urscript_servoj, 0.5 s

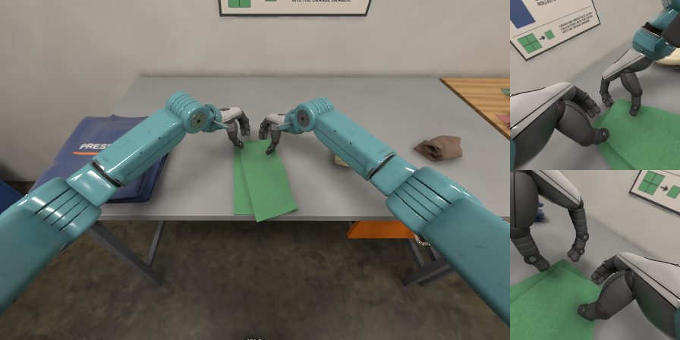R joints 70 10 -55 54 51 -49 25, 691 -34 841, -1 32 -95, 97 24 7, 55, tips 15 12 124, 21 82 125, 4 82 125. L joints 67 18 -54 74 44 -53 34, 665 36 883, 7 -33 -94, -95 26 -16, 34, tips 15 -23 124, 21 -71 125, 4 -72 125. Torso joints 255. Base. Head 0 49. Camera 167 0 1306, 66 0 -75, 0 -100 0
servoj([1.2228, 0.1761, -0.9607, 0.9409, 0.8919, -0.8533, 0.4283]) # right
rq_move(110) # right
set_thumb([0.015, 0.012, 0.124]) # right
set_index([0.021, 0.082, 0.125]) # right
set_middle([0.004, 0.082, 0.125]) # right
servoj([1.1659, 0.3102, -0.9469, 1.2978, 0.7675, -0.9271, 0.5952]) # left
rq_move(165) # left
set_thumb([0.015, -0.023, 0.124]) # left
set_index([0.021, -0.071, 0.125]) # left
set_middle([0.004, -0.072, 0.125]) # left
set_torso([0.255])
set_base([0.000, 0.000, 0.0000])
set_head([0.0014, 0.8498])

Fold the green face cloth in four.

servoj([1.2189, 0.1738, -0.9618, 0.9349, 0.8898, -0.8444, 0.4261]) # right
set_thumb([0.014, 0.013, 0.124]) # right
set_index([0.021, 0.083, 0.125]) # right
set_middle([0.005, 0.082, 0.126]) # right
servoj([0.9122, 0.5418, -0.9376, 1.9248, 0.4529, -0.9802, 0.8670]) # left
rq_move(159) # left
set_thumb([0.015, -0.021, 0.124]) # left
set_index([0.021, -0.073, 0.125]) # left
